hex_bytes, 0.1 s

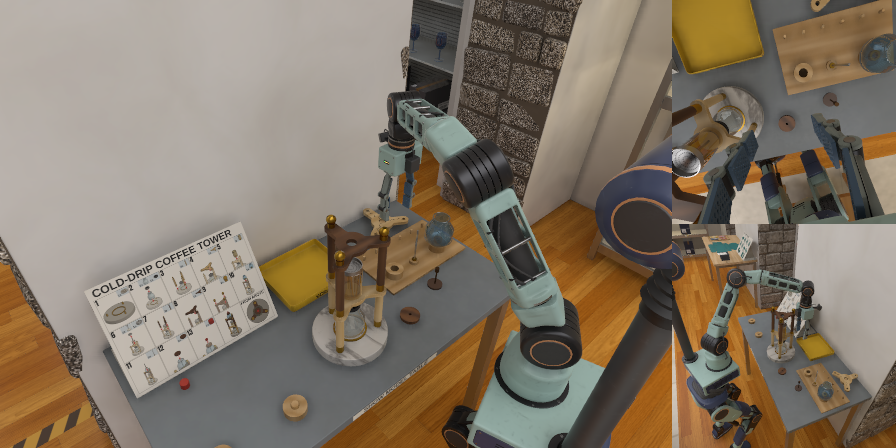R 154 749 1018, 0 100 -1, 76 0 65, 73. Base. Camera 1846, 0 62 78, 100 1 0

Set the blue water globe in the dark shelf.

82C9118977FD80580E712800800800
